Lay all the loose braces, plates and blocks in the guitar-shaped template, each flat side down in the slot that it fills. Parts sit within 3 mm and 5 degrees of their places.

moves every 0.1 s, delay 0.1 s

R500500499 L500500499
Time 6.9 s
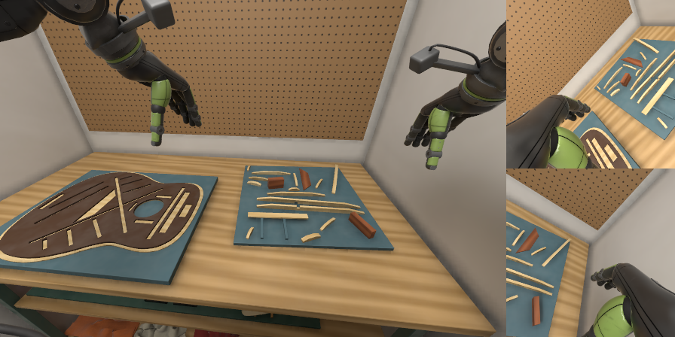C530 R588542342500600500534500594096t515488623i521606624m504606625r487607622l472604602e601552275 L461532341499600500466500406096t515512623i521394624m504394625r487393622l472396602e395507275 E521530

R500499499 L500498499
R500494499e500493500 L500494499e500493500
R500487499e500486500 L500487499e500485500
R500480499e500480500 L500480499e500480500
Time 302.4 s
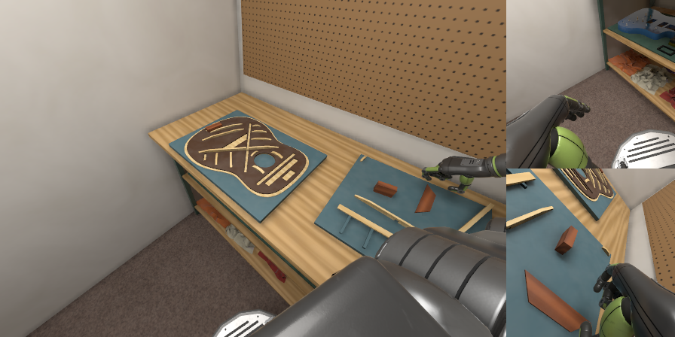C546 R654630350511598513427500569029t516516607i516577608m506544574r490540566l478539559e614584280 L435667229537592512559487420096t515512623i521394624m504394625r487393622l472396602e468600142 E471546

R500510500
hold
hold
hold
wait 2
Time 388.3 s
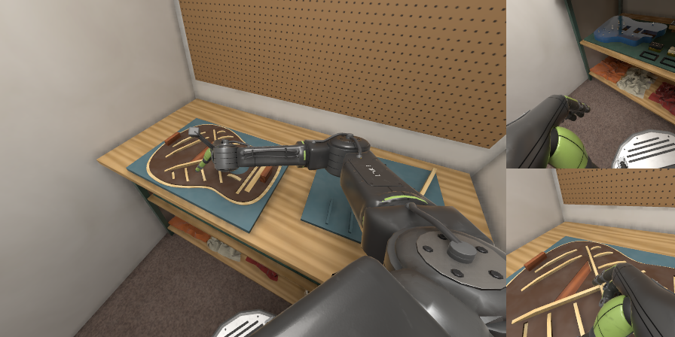C545 R457612375437574521530498596063t515493624i515600625m506543574r490540566l479539559e556575334 L436662231537592512558487419096t515512623i521394624m504394625r487393622l472396602e469594144 E471546

B465472514
B471476512
B477481510
B483487507
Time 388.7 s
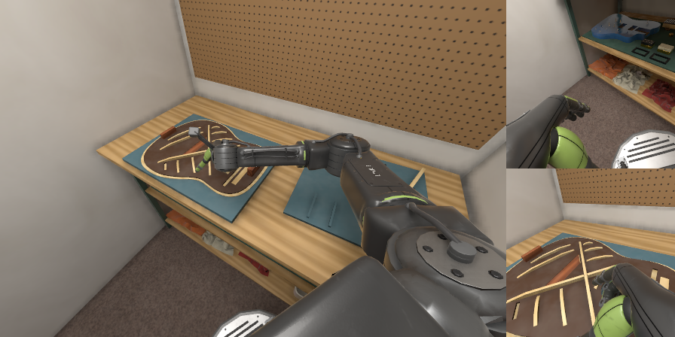C546 R458617375436574520528498596063t515493624i515600625m506543574r490540566l479539559e557579335 L439666230537592512559487420096t515512623i521394624m504394625r487393622l472396602e473599143 E471546

B490492504
hold
hold
R506501504499498498500t499503500i500498500
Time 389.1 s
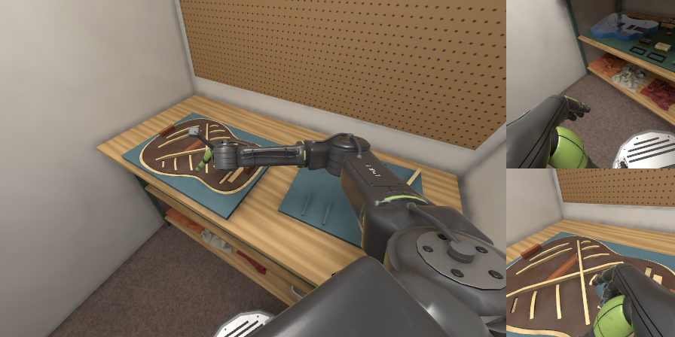C546 R462618378436574520529498596063t515493624i515600625m506543574r490540566l479539559e561580337 L443668233537592512558487420096t515512623i521394624m504394625r487393622l472396602e476600146 E471546

R516500507499495495500t499512500i500488500
R527499512498492493500t500512500
R534500515498490491500t500511500i500490500
R540500518498488489500t500511500i500490500e533479496
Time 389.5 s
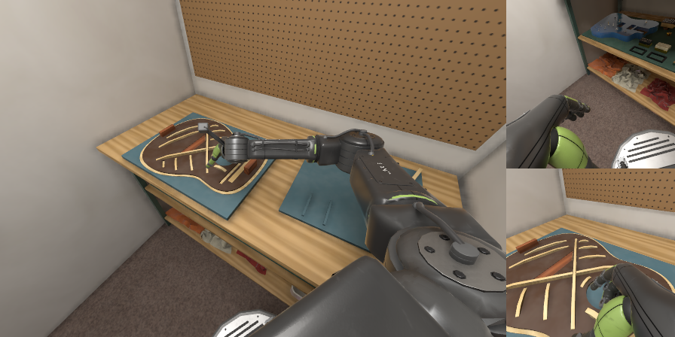C546 R471618381441580513520498598046t515505625i515588626m506543574r490540566l479539559e568578337 L443668233537592512558487420096t515512623i521394624m504394625r487393622l472396602e477600146 E471546

R543500519498487488500t500512500i500489500e531477495
R545499520499486487500t500510500i500489500
R545500519499486487500t500509500i500488500
R545499520500486487500t500508500i500487500
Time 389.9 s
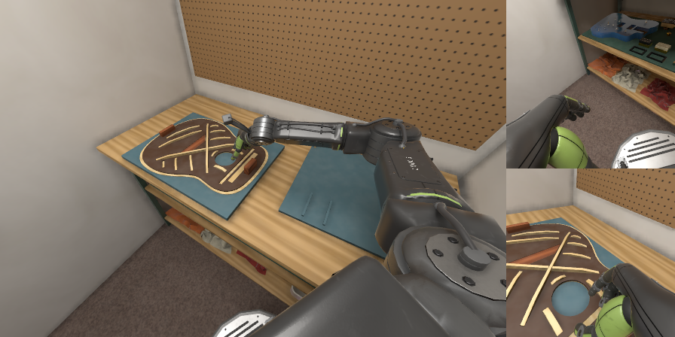C546 R490618389456590502500498600026t515518625i515575626m506543574r490540566l479539559e581569334 L443668233537592512558487420096t515512623i521394624m504394625r487393622l472396602e477600146 E471546

R544500520501486487500t500509500i500493500
R544500519502486487500t500501499i500496499
R544500519502486487500t501506499i501492498m500500499r500500499l500500499
R544500519503486487500t500501500i500497500m500500501r500500501l499500500e512490494
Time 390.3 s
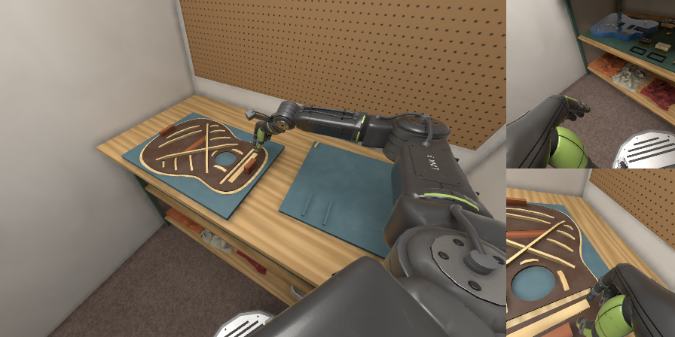C546 R510618398474597496480499598014t515525624i515565625m506543574r490540566l479539559e589564331 L443668233537592512558487420096t515512623i521394624m504394625r487393622l472396602e476600146 E471546

R544500519504486487500t501506499i501494499m500500499r500500499l500500499
R545500519504486487500t500511497i501491497m500500497r500500497l501500498
R544500518505486488500t500502500i500503500m500500501r500500501l501500501
R544500518506486488500i499507502m500500502r500500502
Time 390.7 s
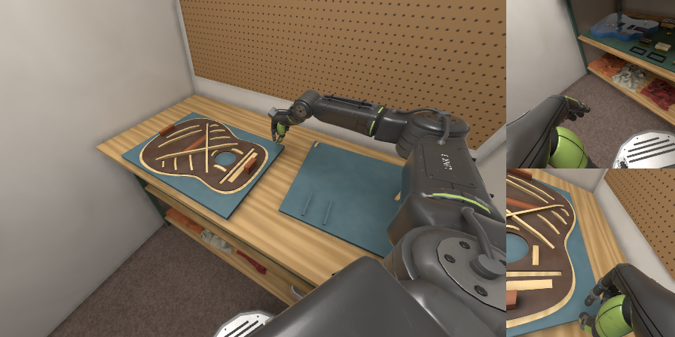C546 R531618406494600498460499592000t515534622i516555623m506543572r490540564l479539558e594561329 L443667233537592512558487420096t515512623i521394624m504394625r487393622l472396602e477600145 E471546

R544501518506486488500
R545501518507486488500
R545501518508486489500
R545501518508486489500
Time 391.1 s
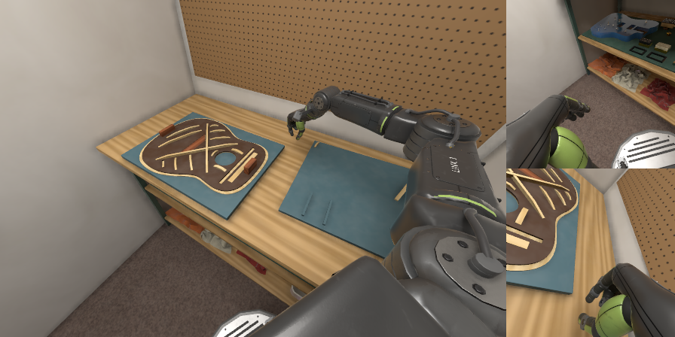C546 R551618415511599508442499582008t515530624i515563626m506543574r490540566l479539560e597561326 L443667233537592512558487420096t515512623i521394624m504394625r487393622l472396602e476600145 E471546

R545503517508487490500e504501497
R544506517509486490500e503501497
R544510517510486491500
R537518514508489492500
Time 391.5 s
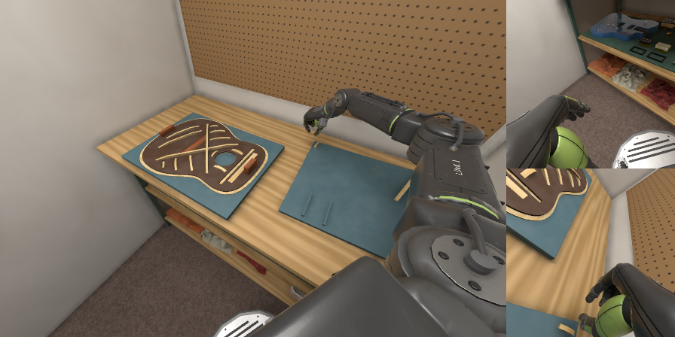C546 R571620423522595524427500568008t515530624i515563626m506543574r490540566l479539560e599563325 L443668233537592512558487420096t515512623i521394624m504394625r487393622l472396602e476600146 E471546

R527522510506492494500
R513521505504495497500
R504517502
R500510500
